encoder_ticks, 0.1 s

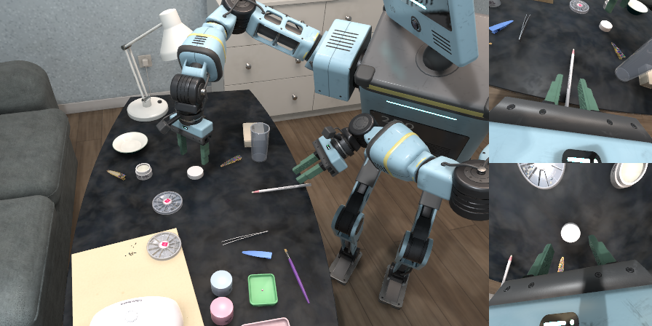R joints 13 116 8 99 -69 69 -163, 473 -515 73, 1 -1 -100, -8 -100 1, 68. L joints 121 -10 -101 113 -153 74 84, 374 -233 52, 52 -61 -60, -77 -64 -2, 30. Torso joints 240. Camera 1162 55 776, -66 -39 -64, -51 86 0
2191,3368,2137,3176,1267,2831,194,68,3420,1929,903,3328,307,2890,3009,30,240

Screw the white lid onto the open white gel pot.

2190,3369,2138,3176,1267,2830,194,68,3403,1918,896,3324,282,2900,3031,30,240
